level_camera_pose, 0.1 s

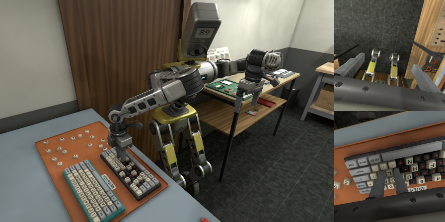R -168 574 644, 0 100 0, 68 0 -74, 22. L 359 376 768, 0 100 0, -82 0 -57, 110. Base. Camera 619, 2 47 88, 100 -4 0
R458643411500600500568500426022 L590594442500600500418500443110 B500500500

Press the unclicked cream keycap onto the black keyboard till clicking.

R458643411500600500568500427032
